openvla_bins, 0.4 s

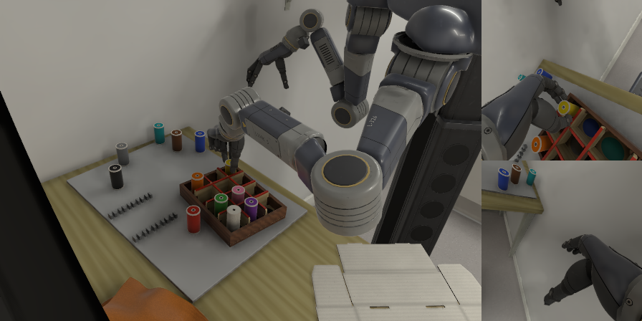R 90 -249 1269, -5 82 57, -100 -6 1, 96, tips 15 -12 123, 21 106 124, 4 106 125, -13 107 122, -28 104 102. L -25 4 961, -6 82 56, 26 56 -79, 30, tips 15 -23 124, 24 -67 125, 6 -68 125, -10 -42 56, -22 -42 50. Base. Camera 627, 5 -82 -57

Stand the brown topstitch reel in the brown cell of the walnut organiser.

128 128 128 128 128 128 255 128 128 128 128 128 128 128 128 128 128 128 128 128 128 128 107 94 130 129 122 124 108 128 131 128 128 123 128 128 123 128 128 128 133 128 130 134 128 128 128
